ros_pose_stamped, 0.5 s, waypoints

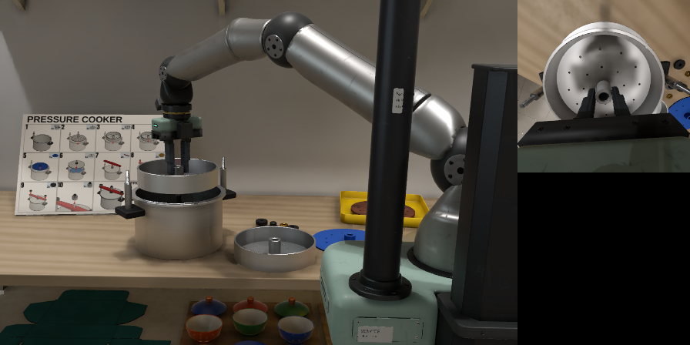R 479 525 192, 0 0 -100, 64 -77 0, 27. Base. Camera -830 323 498, 97 1 -23, 1 -100 2
pose: {position: {x: 0.4791, y: 0.5251, z: 0.1919}, orientation: {x: 0.940, y: 0.340, z: -0.002, w: 0.001}}
gripper: {position: 0.0271}
base: {forward: 0.0000, left: 0.0000, turn_left: 0.000}

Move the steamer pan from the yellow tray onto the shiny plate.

pose: {position: {x: 0.4792, y: 0.5238, z: 0.1078}, orientation: {x: 0.940, y: 0.340, z: -0.001, w: 0.001}}
gripper: {position: 0.0002}
base: {forward: -0.0001, left: 0.0000, turn_left: 0.000}
